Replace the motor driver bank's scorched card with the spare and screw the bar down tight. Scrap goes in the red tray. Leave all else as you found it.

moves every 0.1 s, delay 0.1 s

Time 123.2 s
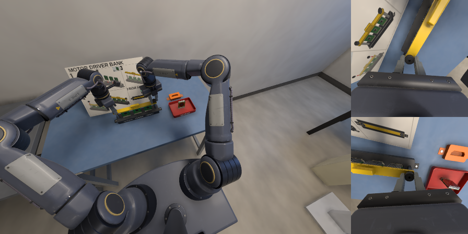C556 R466639373500600500596500526024e534563338 L410639353500600500540500408025e384573280

R499500500501557500500 L502500500500557500500
R500500500501557500500 L502500500500557500500
R500500500501556500500 L502500500500556500500
R500500500500553500500 L502500499500553500500
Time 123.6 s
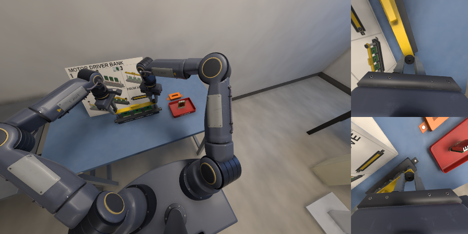C556 R466639373500600500591500458024e532559335 L410639353500600500471500404025e382578280

R500500500500543500500 L502500499500543500500
R500500500500534500500 L502500499500534500500
R500500500500531500500 L502500499500531500500
R500500500500530500500 L502500499500530500500
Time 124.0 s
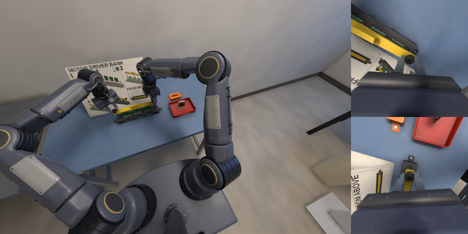C556 R466639373500600500552500415024e529557333 L410639353500600500424500435025e381580281

R500500500500530500500 L502500499500530500500
R500500500500526500500 L501500499500526500500
R501500500500515500500 L501500500500515500500
hold
